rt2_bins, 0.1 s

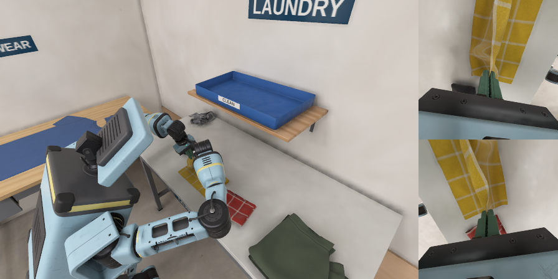R 578 -119 115, 26 11 -96, 97 -1 26, 2. L 569 61 115, 26 -6 -96, -97 -3 -26, 2. Base. Camera 156 -708 860, 47 66 -59, 79 -61 -6

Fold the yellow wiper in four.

0 127 127 128 128 114 126 255 127 127 129 129 116 128 248 128 128 128
